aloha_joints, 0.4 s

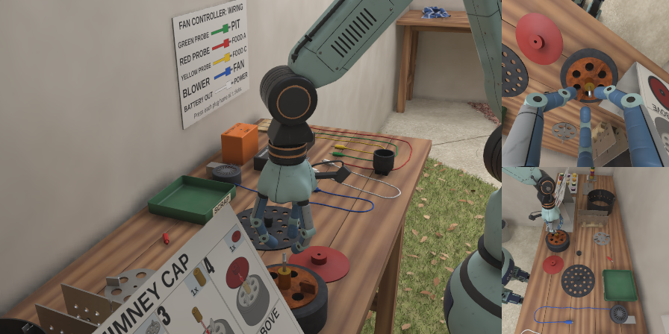R joints -33 8 122 -7 44 -56, 315 208 150, 1 -1 -100, -7 100 -1, 31, tips 0 -24 147, 20 12 147, -20 12 147. Torso joints 277. Base. Camera 12 854 618, 45 -79 -42, -88 -48 -4
[-0.583, 0.138, 2.126, -0.124, 0.760, -0.969, 0.22, 0.000, -0.024, 0.147, 0.020, 0.012, 0.147, -0.020, 0.012, 0.147, 0.277, 0.000, 0.000, 0.000]

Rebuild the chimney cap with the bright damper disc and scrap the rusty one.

[-0.599, 0.145, 2.108, -0.114, 0.771, -0.959, 0.22, 0.000, -0.023, 0.147, 0.021, 0.012, 0.146, -0.021, 0.012, 0.146, 0.277, 0.000, 0.000, 0.000]
